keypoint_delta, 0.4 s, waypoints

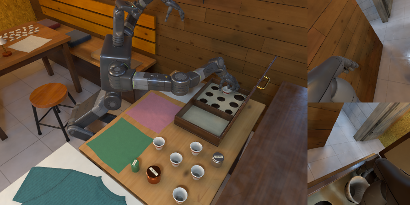R 453 845 1058, 0 100 -1, 99 0 -14, 72, tips 15 3 125, 24 90 126, 7 90 125, -10 41 66, -21 39 59. L 131 549 1480, 0 100 0, -100 0 -5, 96, tips 15 12 123, 21 -106 124, 4 -106 125, -13 -107 122, -28 -104 102. Base. Camera 899, -2 67 75, 100 2 0

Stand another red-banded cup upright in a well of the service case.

R492422488496500502505499501t500499500i500501499m500500500r500500499l500499501 L500500500 B500500500
